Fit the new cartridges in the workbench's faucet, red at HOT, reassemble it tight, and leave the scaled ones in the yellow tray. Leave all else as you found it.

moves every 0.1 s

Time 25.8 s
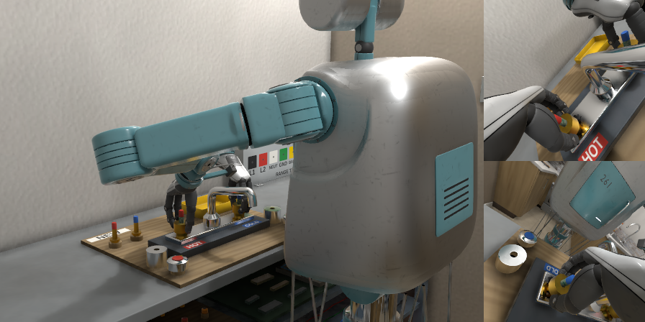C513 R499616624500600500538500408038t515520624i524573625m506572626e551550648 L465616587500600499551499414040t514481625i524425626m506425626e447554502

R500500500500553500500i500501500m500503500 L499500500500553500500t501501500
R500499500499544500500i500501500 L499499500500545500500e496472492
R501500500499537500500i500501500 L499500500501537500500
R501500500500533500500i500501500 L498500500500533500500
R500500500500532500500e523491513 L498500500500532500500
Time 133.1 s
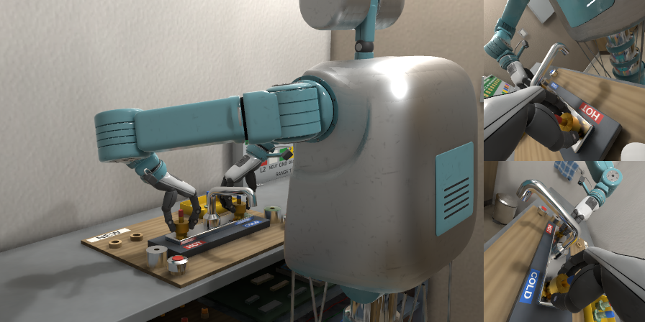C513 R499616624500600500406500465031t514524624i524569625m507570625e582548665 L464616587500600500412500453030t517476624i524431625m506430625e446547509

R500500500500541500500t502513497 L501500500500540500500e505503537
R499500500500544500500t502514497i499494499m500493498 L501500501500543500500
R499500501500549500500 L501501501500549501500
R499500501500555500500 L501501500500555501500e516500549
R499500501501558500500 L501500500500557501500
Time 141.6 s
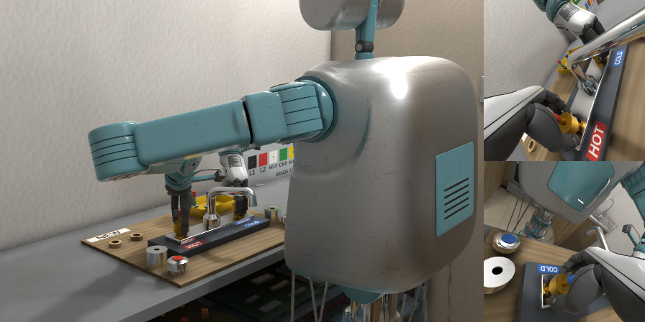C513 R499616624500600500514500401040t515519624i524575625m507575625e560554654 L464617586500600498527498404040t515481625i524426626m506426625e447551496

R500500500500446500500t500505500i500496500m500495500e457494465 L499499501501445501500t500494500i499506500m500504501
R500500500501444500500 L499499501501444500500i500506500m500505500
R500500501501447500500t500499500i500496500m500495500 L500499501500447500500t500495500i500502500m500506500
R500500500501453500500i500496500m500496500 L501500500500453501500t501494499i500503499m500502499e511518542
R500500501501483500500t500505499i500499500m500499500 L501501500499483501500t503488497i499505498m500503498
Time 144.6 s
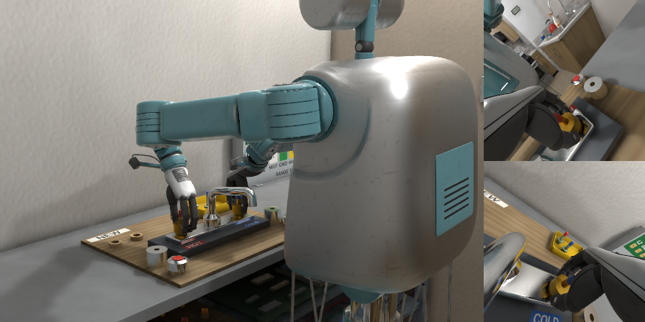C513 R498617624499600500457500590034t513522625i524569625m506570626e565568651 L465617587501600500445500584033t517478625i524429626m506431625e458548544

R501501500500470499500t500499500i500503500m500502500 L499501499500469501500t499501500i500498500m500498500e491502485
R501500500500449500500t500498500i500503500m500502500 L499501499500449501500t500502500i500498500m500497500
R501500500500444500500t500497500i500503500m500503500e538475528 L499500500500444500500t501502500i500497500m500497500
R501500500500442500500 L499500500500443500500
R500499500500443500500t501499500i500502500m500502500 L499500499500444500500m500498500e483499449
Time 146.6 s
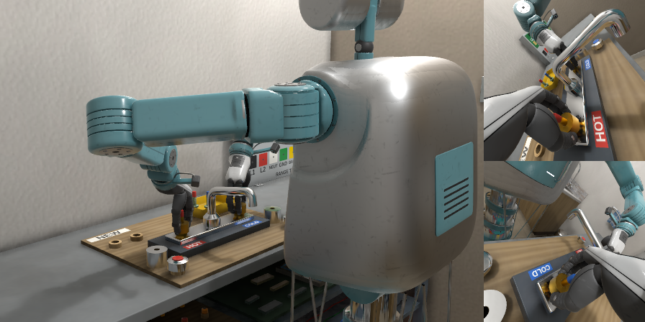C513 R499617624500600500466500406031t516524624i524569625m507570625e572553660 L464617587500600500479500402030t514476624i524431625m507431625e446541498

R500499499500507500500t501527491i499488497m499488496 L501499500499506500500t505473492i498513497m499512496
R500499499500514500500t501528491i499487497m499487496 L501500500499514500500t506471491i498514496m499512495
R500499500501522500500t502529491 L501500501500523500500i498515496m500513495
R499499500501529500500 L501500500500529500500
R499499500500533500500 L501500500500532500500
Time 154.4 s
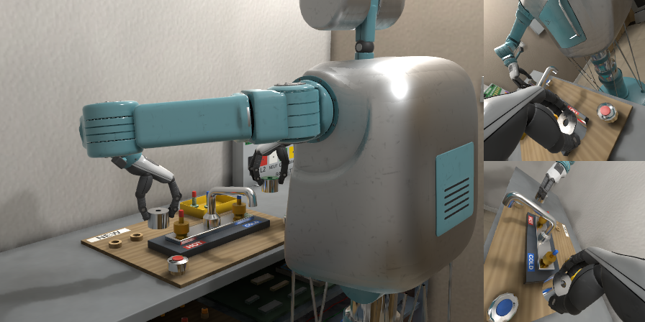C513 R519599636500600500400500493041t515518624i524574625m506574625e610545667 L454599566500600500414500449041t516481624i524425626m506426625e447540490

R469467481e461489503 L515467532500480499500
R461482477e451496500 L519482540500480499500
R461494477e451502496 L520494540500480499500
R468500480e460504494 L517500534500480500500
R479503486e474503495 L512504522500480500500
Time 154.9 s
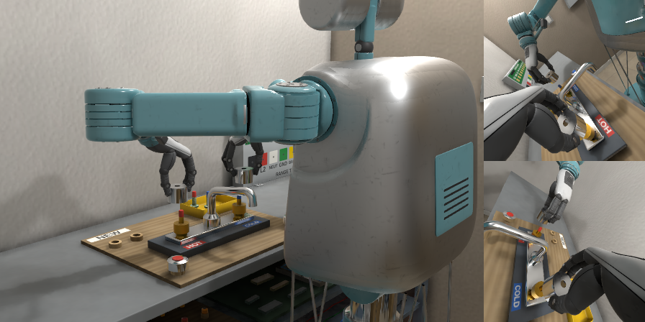C513 R501592625501600500400501493041t515518624i524574625m506574625e588542667 L463592584500600499437500422041t516481624i524425626m506426625e445535497

R488504493500500501500e487502497 L507504512500479500500
R495504497 L502503505500472500500
R499503499 L500501502501465500500
L501500500501463500500
L501500499500465500500e501491496
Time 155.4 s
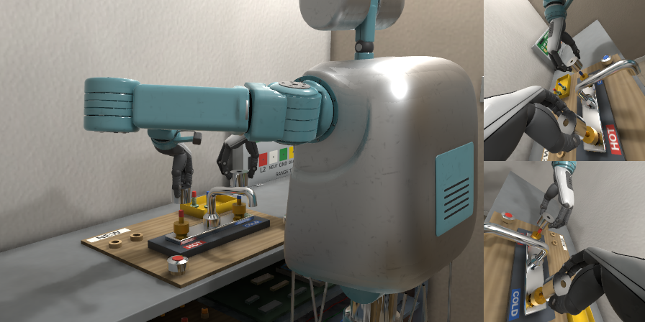C513 R499594624500600500400500493041t515518624i524574625m506574625e584543666 L464593586500600500488500401041t516481624i524425626m506426625e446531494

L500500500500476500500
Rt500516497i499492499 L499501501
R500500500
L500501500
hold
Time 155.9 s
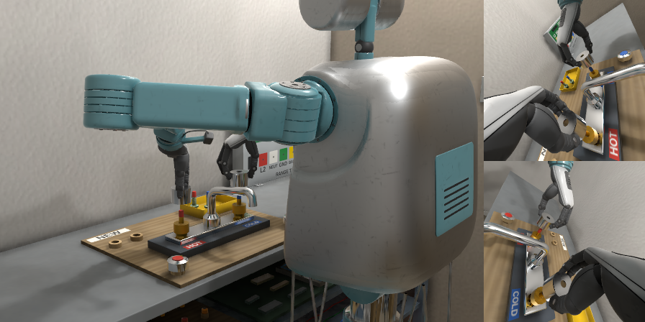C513 R499594624500600500400500493041t514518624i524574625m506574625e584543666 L464594587500600500503500400041t516481624i524425626m506426625e446530494

hold
hold
R499509500501500501500 L499509500501500499500
R499518499 L498519500502499499500
R500526499501500501500 L499526500
R500527500 L500527500
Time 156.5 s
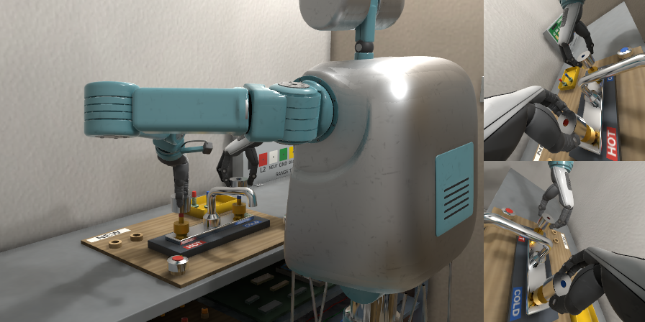C513 R499599624499600501400499493041t514518624i524574625m506574625e584547666 L464599587501600501504501400041t516481624i524425626m506426625e446534494

R500522500 L501522500
R500514500 L500515500
R500509500 L500509500
R501507500 L500506500
R500506500 L500506500e500500503
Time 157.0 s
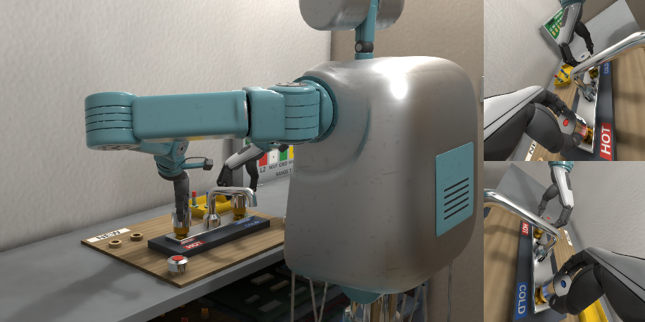C513 R499608624499600502400499493041t514518624i524574625m506574625e585552665 L464608587501600501504501400041t516481624i524425626m506426625e446538495

R500506500 L500506500
hold
L500501500
hold
hold
R500506500 L500506500
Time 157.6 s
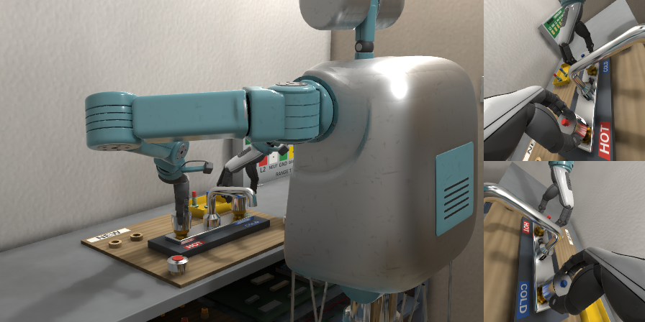C513 R499610624499600502400499493041t514518624i524574625m506574625e585553665 L464610587501600501504501400041t516481624i524425626m506426625e446538496

R500513500 L500513500
R500514500 L500513500
R500509500t501512498i499493499m500494498 L500509500t501488498i499506499m500505499
R500504500t500504500i500498500m500498500 Lt500496500i500502500m500502500
Rt500499500i500501500m500501500 Lt500501500i500499500m500499500
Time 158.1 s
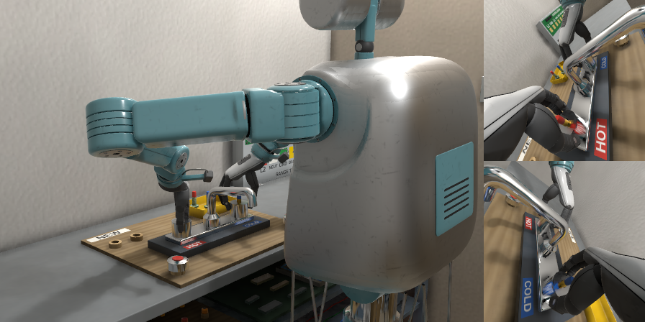C513 R499615624499600502400499493042t514518624i524575626m506574625e585556664 L464615587501600502504502400042t515482624i524425626m506425625e446541496

Rt500499500i500501500 Lt500501500i500499500m500499500
Rt500499500i500502500m500502500 Lt500501500i500498500m500498500
Rt500498500i500503500m500503500 Lt500502500i500498500m500498500
Rt500495500i500506500m500506500 Lt500505500i500494500m500494500
Rt501494500i500506500m500506500 Lt500506500i500494500m500494500
Rt501496500 Lt500504500
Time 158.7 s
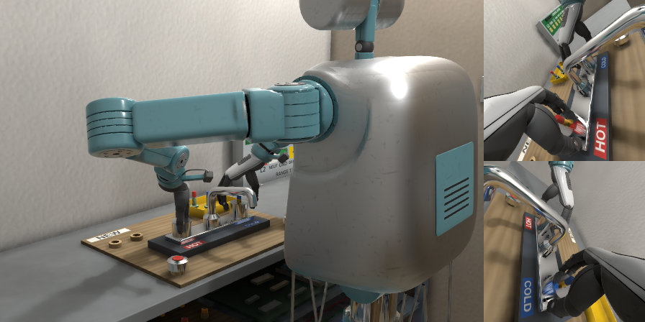C513 R499615624499600502400499493054t514512624i524581626m506581626e585556664 L464615587501600501504501400054t515488625i524419626m506419626e446541496

Rt501499500
hold
R500498500 L500499500
R500496500 L500496500
R500489500e498491502 L500489500499500500500
R500482500499500499500 L500482500
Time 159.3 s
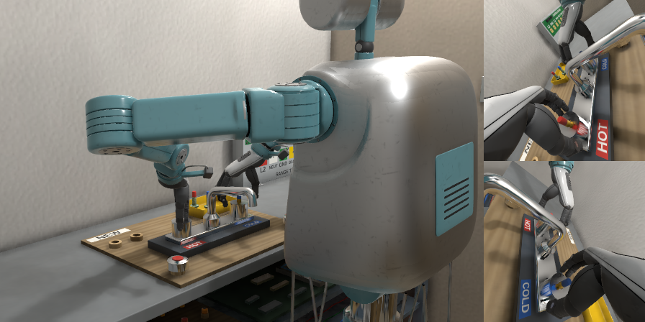C513 R499612624499600502400499493057t515511624i524583626m506583626e585554664 L464612587501600501504501400057t515489625i524417626m506417625e446540496

R500475500 L500475500499500501500
R502472500499500499500 L501471498i500501500
R512475501 L501475488
R524482502 L502482476e505489475
R538490502 L503490462
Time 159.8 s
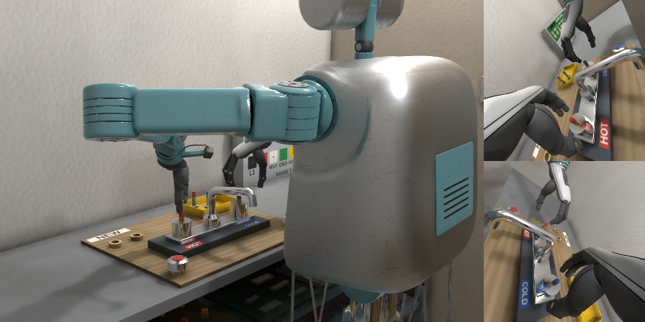C513 R506600624499600500400500493057t515511624i524583626m506583626e589547667 L464600580500600500504500400057t515489625i524418626m506417625e446534489

R548496502 L503496453
R552502502i500499500 L503501448t500499500
R550506502 L504506449
R544518502 L503519456
R536529502 L502530465
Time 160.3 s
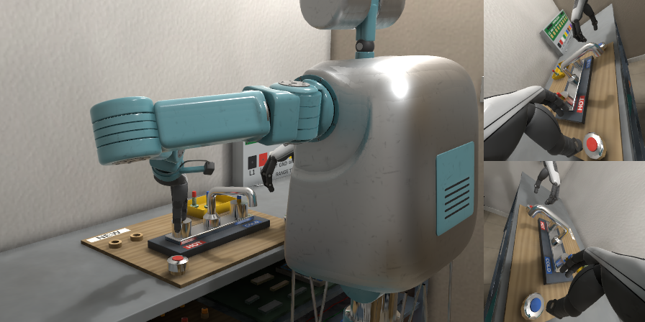C513 R531604625499600500400499493057t515511624i524582626m506583626e615546666 L465605555499600501504501400056t515489625i524418626m506417625e457536463

R522533502 L501533479
R509530501 L501530491
R502522500 L500522497
R500514500 L500514499
R500507500 L500507500
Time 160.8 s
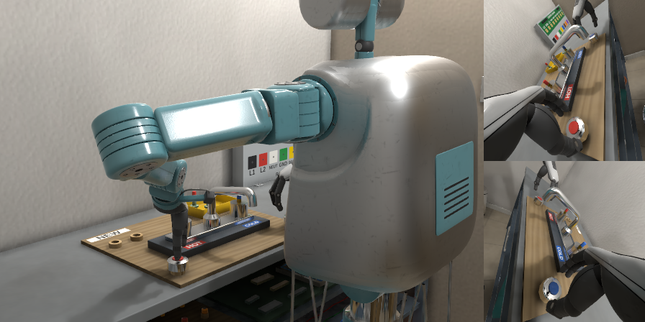C513 R535616625500600500400500493057t515511624i524582626m506583626e620551664 L466617550500600500504500400056t515489625i524418626m506417625e459540460

R500503500
hold
hold
R500500500
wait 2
R499510500t500503500i500499500m500498500e496502501 L499511501t500498500m500501500
R499520500t500510499i500495499m500495499 L499520501t500491499i500504499m500504499
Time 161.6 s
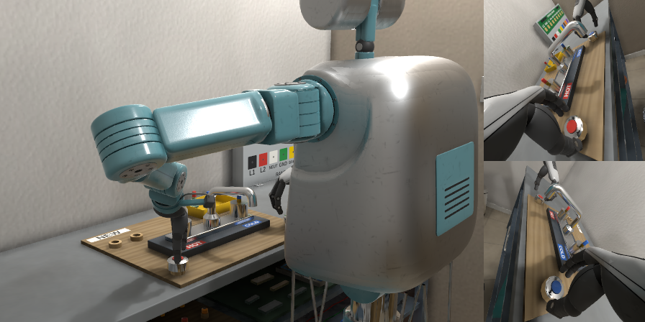C513 R535618625500600500400500493056t515511624i524582626m506582626e620552664 L466618551500600500504500400056t515488625i524418626m506417625e458540461

R499521500t500505500i500495500m500495500 L499521501t500496500i500504500m500505500
R499516499t500507500i500491500m500491500 L499516501t500493500i500509500m500509500
R500509499t500501500i500495500m500494500 L499509500t500498500i500511500m500511500
R500504500t501517497i499493499m500494498 Lt501485497i499507499m500506498
Rt503533490i498487497m500488495 Lt502468491i498511497m500510496
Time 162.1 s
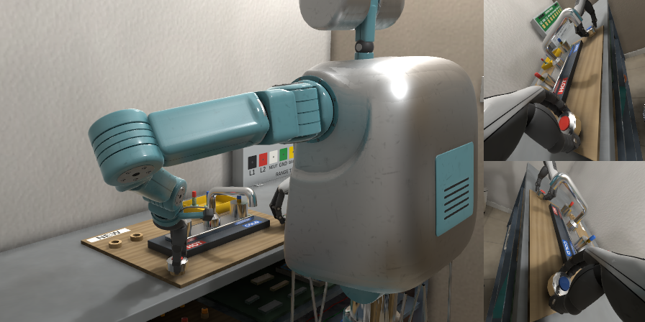C513 R534625625500600500400500493040t515519624i524574625m506574625e618555664 L465625551500600500504500400039t515481624i524427625m506426625e456543464

R500500500t505543484i498481495m499483493 L500499500t504455483i498517495m499516493
R500493500 L500493500t504459484m499518493e500494498
R500486500t505542483i498477494m500479493 L500485500t505458483i498523494m499523492
R500478500 L500478500
R500472500 L500473500
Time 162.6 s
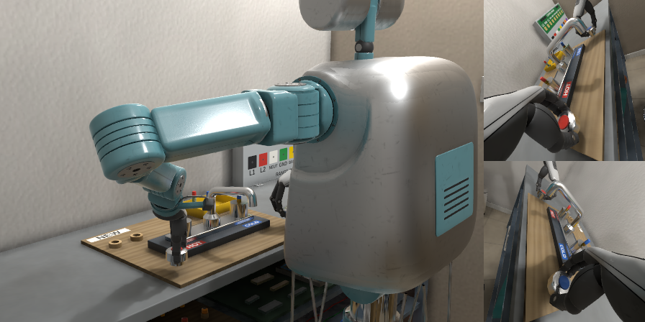C513 R534620625500600500400500493037t515522624i525574625m507574625e619553664 L465620551500600500504500400037t515478624i525427625m506426625e457540462

R498466500 L500466502t504459483i497521494m500521492
R495461500t504540484i496479494m499480493 L500461506t504462485i497519494m500519493
R486458500t504538485m499481493e486481506 L500459514t504464487i497518495m500518494
R476460499t504537486i497480494m499482494 L499461524t504465488i498517496
R464472499t504536487i498480495 L498471536t504466488m500517494
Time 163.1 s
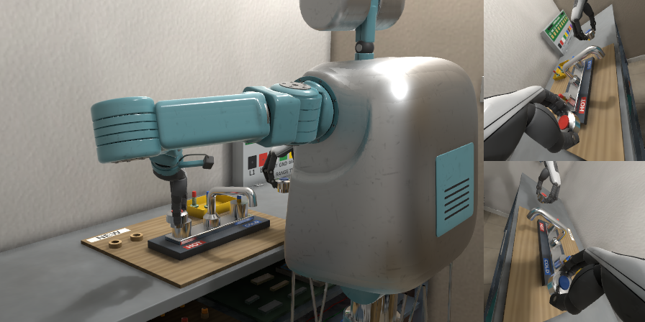C513 R529600625500600500400500493038t515521624i524574625m506574625e614545667 L465600557500600500504500400037t515478624i524427625m506426625e457536462

R455484498 L497483545e475484546
R450494498 L497493550t503467489i497516496m499517495e477487555
R451498498 L497499549e482493554
R459501497 L499502541e488498545
R469504498t504535488i497481495m500483495 L500503531e493501534
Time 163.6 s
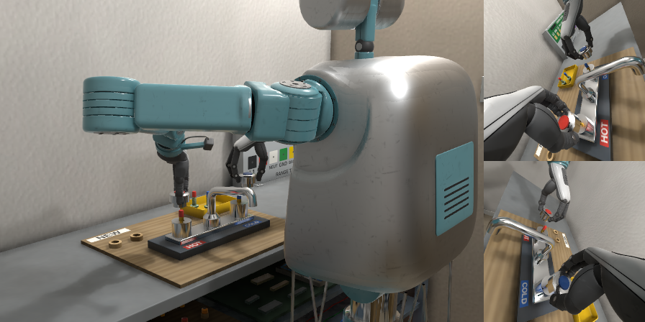C513 R505596624500600500400500493038t515521624i525574625m506574625e590544667 L464596580500600499504499400037t515478624i524427625m506426625e447531488

R480504500 L499503521e496500521
R489504499 L499504511
R495504499 L500504504
R498502500 L500502501
hold
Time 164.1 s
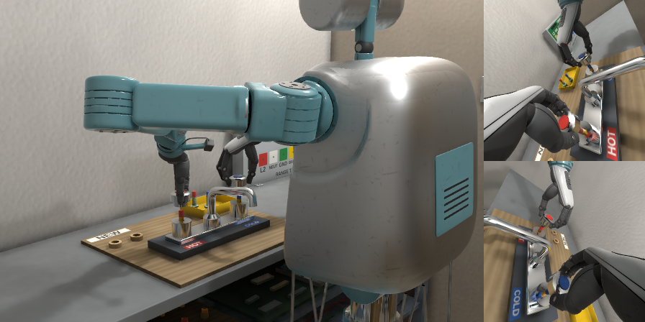C513 R499598624500600500400500493038t515521624i525574625m507574625e584545666 L464598587500600500504500400037t515478624i524427625m506426625e446531495

L500501500
hold
hold
hold
R501504500 L501504499
R501508501 L501509499
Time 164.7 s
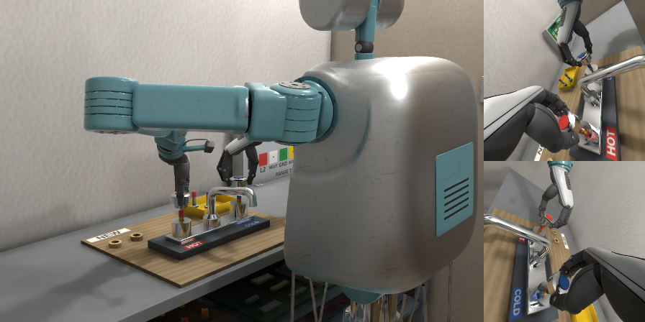C513 R499599624500600500400500493038t515521624i525574625m507574625e584546666 L464599586500600500504500400037t515478624i524427625m506426625e446531495

R501509501 L501510499
R500507500 L500507500
R500506500t504534488i497482495m499484494 L500506500
R500505500 L500506500
R500503500
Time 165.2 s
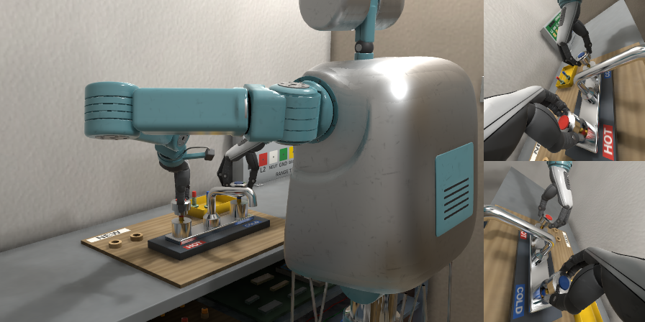C513 R499602624500600500400500493038t516521624i524574625m506574625e585548666 L464603586500600500504500400037t515478624i524427625m506426625e446534495

Rt504536487i498480495m500483495 L500501500
R500500500t504538486m500483494
hold
Rt504540484i497478494m500481493 Lt503462486i498520495m500519493
R500502500t505542483i497477493m500480493 L500502500t504458483i498522494m500521492
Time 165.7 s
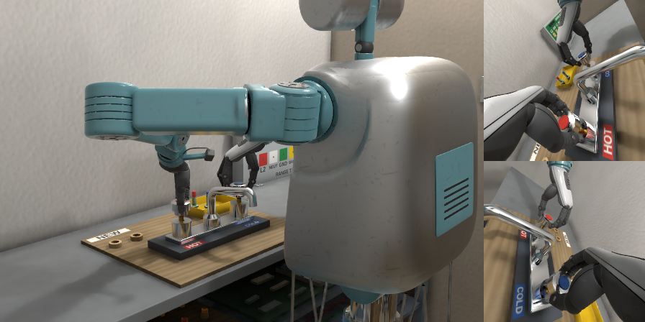C513 R499603624500600500400500493037t516521624i524574625m506574625e585548666 L464603586500600500504500400037t515478624i524427625m506426625e446534495

R500504500 L500504500t504458482
R500505500t505542482 L500505500i497522493m500522491
R500505500 L500505500
R500506500 L500505500
R500506500 L500505500
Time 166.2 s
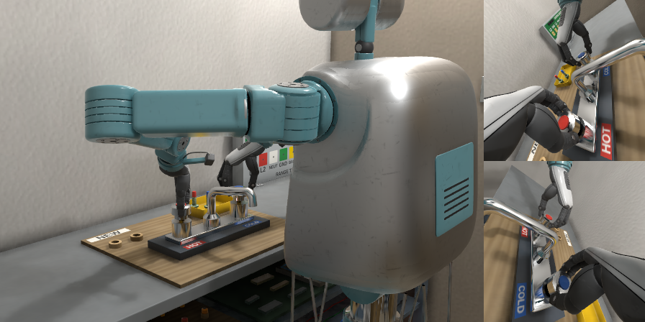C513 R499605624500600500400500493037t516522624i524574625m506574625e585550665 L464606586500600500504500400037t515478624i524427625m507426625e446535495

R500505500 L500505500
R500505500 L500505500
R500505500 L500506500
R500506500 L500507500
R500508500 L500509499
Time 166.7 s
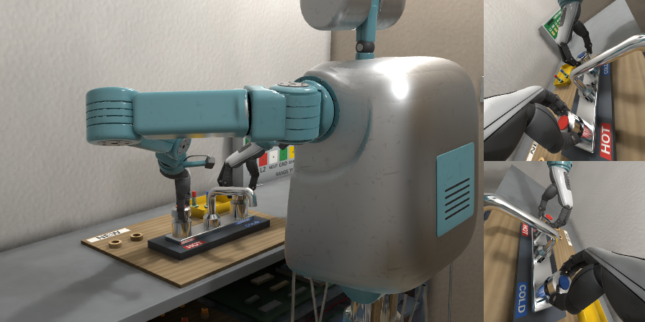C513 R499607624499600501400499493037t516521624i524574625m506574625e585551665 L465607586499600501504501400037t514479624i524428625m507426624e446536496

R500510500 L500511499
R500512500 L500513499
R500514500 L499514499t506456482i498520494m499520493
R500516500 L499516499
R500518500 L499517499
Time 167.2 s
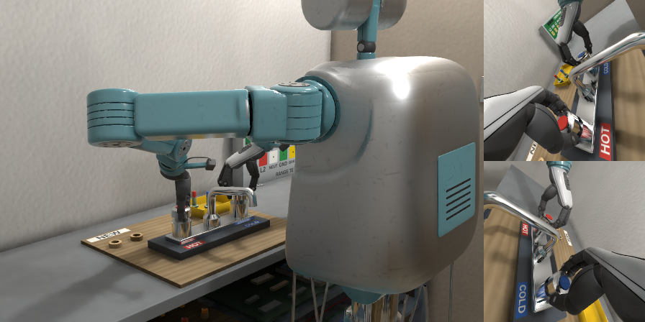C513 R499607624498600501400498493037t515521624i524573625m506573624e585551665 L465608587499600501504502400036t514479624i524429624m506427624e446537496

R500519500 L499519499
R497501502500500500500 L497502502500500500500
hold
hold
Rt504545482i497481495 L498502501
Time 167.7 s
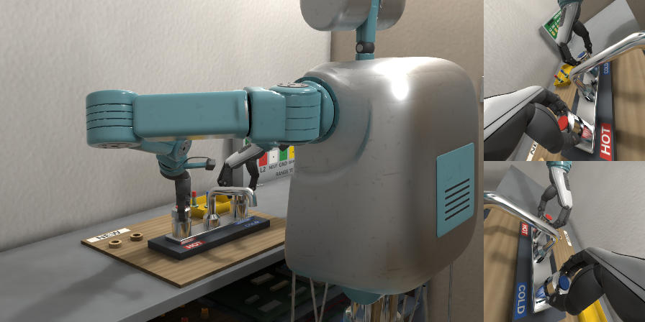C513 R499607624498600501400498493037t515520624i524572625m506572624e585552665 L465608587499600502504502400036t516480624i525430624m506428624e446538496

hold
hold
hold
R498500501499500499500 L498500502499500499500
R498498501499500498500 L498498502
R498497501 L498497502499500499500
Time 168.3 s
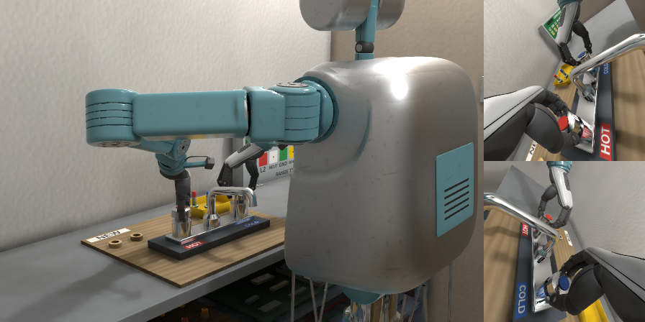C513 R499607624499600500400499493037t515520624i524572625m506572624e585551665 L465608587500600501504501400036t516480624i525430624m506428624e445537496

R498497501
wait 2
R498498501t502524494i499489498m500490497 L498499501t501476494i498510498m500510497
R498499501t500499500i500499500m500499500 Lt500501500i500501500m500501500
Ri500501500m500501500 Li500499500m500499500
R499496501t500500499i500502500m500502500 L498496501t500501500i500498500m500498500
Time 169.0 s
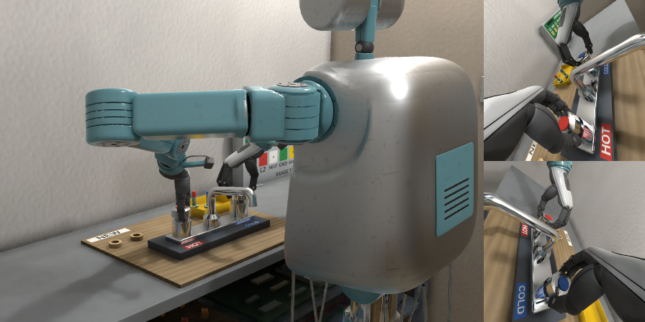C513 R498607624499600500400499493041t515517624i524573625m506572625e585551665 L464608587500600500504500400040t516483625i525428625m506427624e445537496

R499486501t500500499i500503500m500503500 L499485501t500500499i500498500m500498500
R500474500t500499500i500503500m500503500 L499472500t500501499i500498500m500497500
R502465501t500493500i499509500m500508500 L500463498t499507499i499491500m500491500
R506462503t500490500i499512500m500512500 L498461494t499510500i499487500m500487501e503478490
R514462507t500493500i500508500m500509500 L494463485t499507500i499491500m500491501
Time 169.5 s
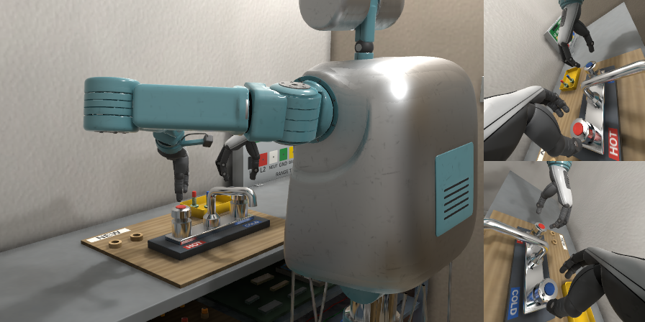C513 R499593625499600500400499493058t515510624i524583625m506582625e586544666 L464593586500600500504500400057t515490624i524418625m506417625e446530493

R523466511i500502500m500504500 L491467476m500497501
R527479512t500500501 L490479472m500501500
R524491511 L490490475
R518499509t500501500 L492498482t500499501
R511500506m500500501 L495500489
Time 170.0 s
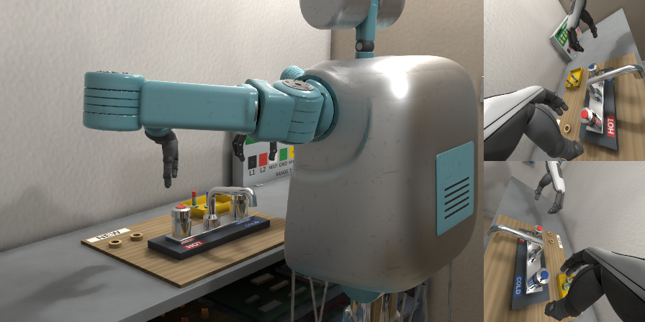C513 R511583630499600500400499493063t515507625i524585625m506586625e599539668 L459583574500600501504501400063t515493624i524415625m506414625e450527478

R505500503 L498501495
L499500498
hold
hold
hold
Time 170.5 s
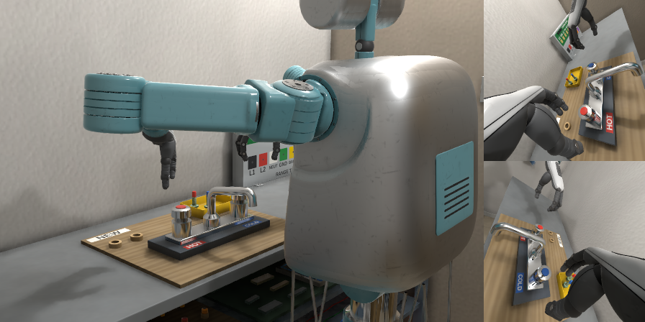C513 R513583631500600500400500493063t515508624i524585625m506586626e601539668 L458583573500600500504500400062t515492625i524415625m506414625e450528477

hold
hold
hold
hold
hold
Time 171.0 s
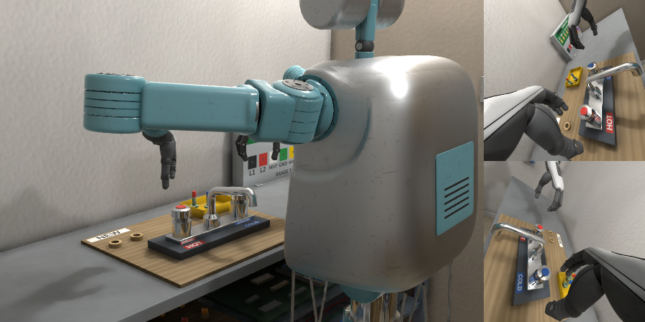C513 R513583631500600500400500493063t515508624i524585625m506586626e601539668 L458583573500600500504500400062t515492625i524415625m506414625e450528477

done
